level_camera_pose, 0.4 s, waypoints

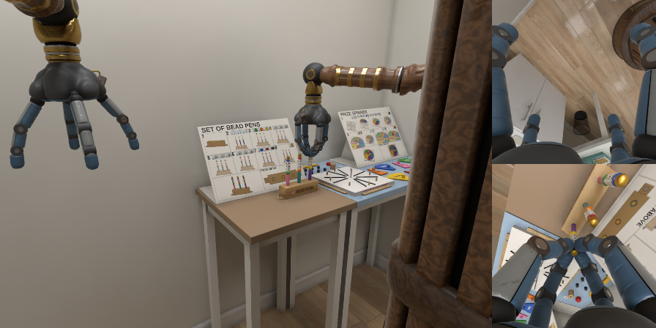R 243 264 1044, -1 100 0, -25 0 97, 9, tips 0 -14 179, 14 0 179, 0 15 179, -14 0 179. L -359 135 587, 0 100 0, 79 0 62, 195, tips 0 110 179, 110 0 179, 0 -110 179, -110 0 179. Base. Camera 1225, -1 28 96, 100 2 0
R561566511499600500475500597009t500500500i500500500m500500500r500500500 L410534397500600500579500562195t500500500i500500500m500500500r500500500 B500500500

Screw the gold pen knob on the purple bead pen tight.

R561566511500600500559500581000t500504498i495500497m499495498r505500497
